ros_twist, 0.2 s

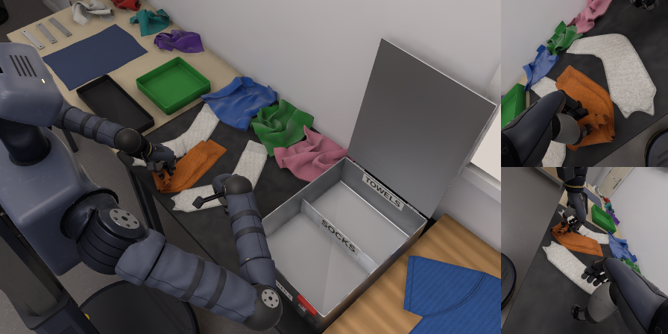R 423 -112 903, 0 0 -100, 36 93 0, 53, tips 15 13 124, 21 81 125, 4 81 125, -12 81 122, -27 82 109. L 380 137 834, -14 2 -99, -98 11 14, 3, tips 15 -39 124, 22 -57 126, 4 -57 125, -12 -51 122, -28 -53 109. Base. Camera -26 -738 2062, 41 46 -79, 73 -68 -1

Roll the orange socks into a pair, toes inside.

right_twist: {linear: {x: 0.000, y: 0.000, z: 0.000}, angular: {x: 0.00, y: 0.00, z: 0.00}}
right_gripper: {position: 0.053}
right_thumb: {thumb_x: 0.000, thumb_y: 0.000, thumb_z: 0.000}
right_index: {index_x: 0.000, index_y: 0.000, index_z: 0.000}
right_middle: {middle_x: 0.000, middle_y: 0.000, middle_z: 0.000}
right_ring: {ring_x: 0.000, ring_y: 0.000, ring_z: 0.000}
right_little: {little_x: 0.000, little_y: 0.000, little_z: 0.000}
left_twist: {linear: {x: -0.009, y: -0.001, z: -0.025}, angular: {x: -0.06, y: -0.44, z: 0.01}}
left_gripper: {position: 0.000}
left_thumb: {thumb_x: 0.003, thumb_y: -0.010, thumb_z: -0.001}
left_index: {index_x: 0.004, index_y: 0.009, index_z: -0.002}
left_middle: {middle_x: 0.004, middle_y: 0.006, middle_z: 0.001}
left_ring: {ring_x: 0.000, ring_y: 0.000, ring_z: 0.000}
left_little: {little_x: 0.000, little_y: 0.000, little_z: 0.000}
cmd_vel: {linear: {x: 0.000, y: 0.000}, angular: {z: 0.00}}
